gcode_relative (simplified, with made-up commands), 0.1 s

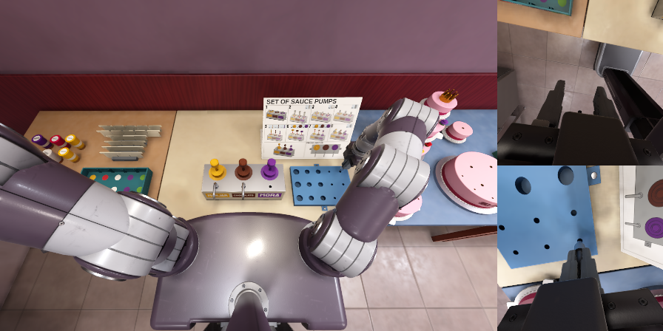R 429 -440 86, 0 0 -100, 100 0 0, 8. L 140 414 320, 0 -1 -100, 1 -100 1, 45. Base. Head 0 62. Camera 6 -1 880, 47 0 -88, 0 -100 0

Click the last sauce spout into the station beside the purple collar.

T1 G91 G1 X-3.8 Y11.7 Z6.0 A-0.1 B0.0 C-1.8 S0.4
